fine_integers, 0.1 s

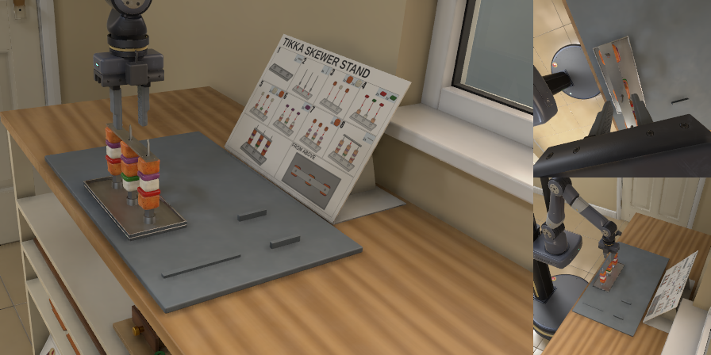R 462 -40 186, 0 1 -100, 100 -1 0, 36. Base. Camera 56 -1072 585, 51 75 -42, 84 -54 6
46176,-4034,18555,-22268,-22073,-16,3566,0,0,0

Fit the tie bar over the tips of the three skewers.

47759,-4043,22233,-22260,-22064,-3,6966,-3,-3,-4
